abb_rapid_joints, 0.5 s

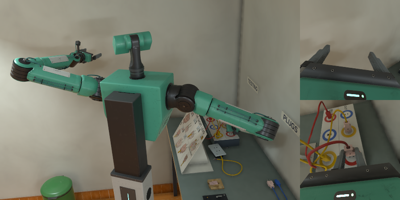R joints 15 70 -48 102 47 -12 16, 570 -401 103, 72 35 -60, 43 -90 0, 27. L joints 55 137 -52 138 -26 -9 -51, 421 498 636, 100 -3 -7, -5 -97 -22, 110. Torso joints 761. Base. Camera -1217 -631 1165, 83 37 -42, 38 -92 -7
T_ROB_R: MoveAbsJ [14.9,69.6,-48.4,101.7,47.1,-12.3,16.4], vmax, fine, tool0;
T_ROB_R: g_MoveTo 26.9;
T_ROB_L: MoveAbsJ [54.5,136.9,-52.1,138.4,-25.7,-9.0,-51.0], vmax, fine, tool0;
T_ROB_L: g_MoveTo 110.0;
Set_torso [761.0];
Set_base [0.0,0.0,0.0];

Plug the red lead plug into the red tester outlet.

T_ROB_R: MoveAbsJ [15.2,68.9,-49.0,100.5,47.3,-11.7,15.8], vmax, fine, tool0;
T_ROB_R: g_MoveTo 0.0;
T_ROB_L: MoveAbsJ [54.4,136.8,-52.0,138.4,-25.6,-9.1,-51.0], vmax, fine, tool0;
Set_base [0.2,0.0,0.0];
